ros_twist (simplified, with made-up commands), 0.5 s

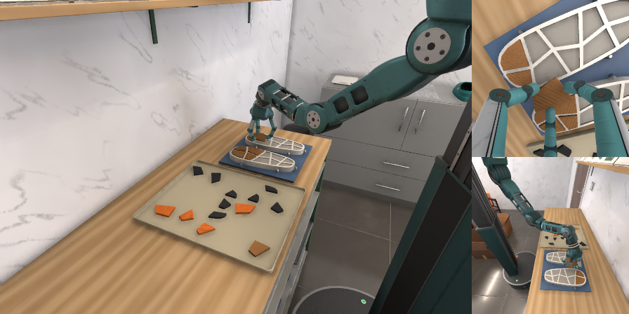R 425 -488 84, 2 -8 -100, -27 96 -8, 48, tips 0 -30 152, 29 17 152, -29 17 152. Base. Camera 416 602 622, 9 -85 -51, -99 -11 1

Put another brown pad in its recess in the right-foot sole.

twist: {linear: {x: -0.035, y: -0.054, z: -0.034}, angular: {x: -0.05, y: -0.05, z: 0.02}}
gripper: {position: 0.033}
thumb: {thumb_x: 0.000, thumb_y: 0.000, thumb_z: 0.000}
index: {index_x: 0.000, index_y: 0.000, index_z: 0.000}
middle: {middle_x: 0.000, middle_y: 0.000, middle_z: 0.000}
cmd_vel: {linear: {x: 0.000, y: 0.000}, angular: {z: 0.000}}
